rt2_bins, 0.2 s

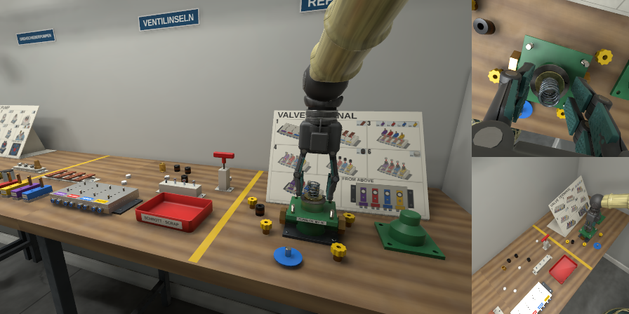R 829 -135 114, -1 1 -100, 18 -98 -1, 52. Base. Camera 313 -227 321, 84 48 -26, 50 -87 -1

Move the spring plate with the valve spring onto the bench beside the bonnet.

0 128 128 122 128 128 128 137 128 128 128
